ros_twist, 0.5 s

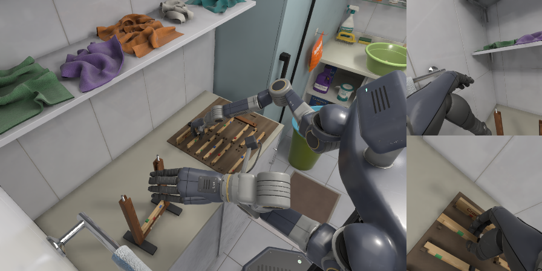R 586 -503 845, 0 0 -100, 89 -45 0, 10, tips 16 32 124, 24 57 125, 7 57 125, -9 41 57, -21 40 52. L 511 123 1321, 62 -33 -71, -78 -34 -52, 96, tips 15 12 123, 21 -106 124, 4 -106 125, -13 -107 122, -28 -104 102. Base. Camera 379 486 1852, 13 -70 -70, -98 -18 0

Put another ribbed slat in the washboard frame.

right_twist: {linear: {x: 0.014, y: 0.145, z: 0.180}, angular: {x: 0.05, y: -0.02, z: 0.08}}
right_gripper: {position: 0.000}
right_thumb: {thumb_x: 0.000, thumb_y: 0.000, thumb_z: 0.000}
right_index: {index_x: 0.000, index_y: 0.000, index_z: 0.000}
right_middle: {middle_x: 0.000, middle_y: 0.000, middle_z: 0.000}
right_ring: {ring_x: -0.002, ring_y: 0.001, ring_z: -0.001}
right_little: {little_x: -0.001, little_y: 0.002, little_z: -0.001}
left_twist: {linear: {x: 0.000, y: 0.000, z: 0.000}, angular: {x: 0.00, y: 0.00, z: 0.00}}
left_gripper: {position: 0.096}
left_thumb: {thumb_x: 0.000, thumb_y: 0.000, thumb_z: 0.000}
left_index: {index_x: 0.000, index_y: 0.000, index_z: 0.000}
left_middle: {middle_x: 0.000, middle_y: 0.000, middle_z: 0.000}
left_ring: {ring_x: 0.000, ring_y: 0.000, ring_z: 0.000}
left_little: {little_x: 0.000, little_y: 0.000, little_z: 0.000}
cmd_vel: {linear: {x: 0.000, y: 0.000}, angular: {z: 0.000}}
